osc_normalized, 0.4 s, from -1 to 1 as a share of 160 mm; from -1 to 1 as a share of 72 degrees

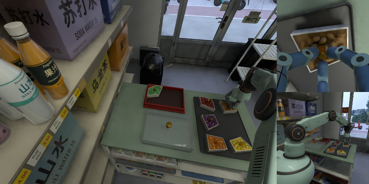R 637 -256 57, 7 -3 -100, -66 -75 -2, 16, tips 0 -16 147, 13 8 147, -14 9 147. Base. Camera 48 225 724, 65 12 -75, 19 -98 0

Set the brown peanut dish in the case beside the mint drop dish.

[0.002, 0.001, -0.058, 0.000, 0.000, 0.000, 0.87, 0.000, -0.015, 0.001, 0.004, 0.001, -0.005, 0.034, -0.020, -0.001, 0.000, 0.000, 0.000]
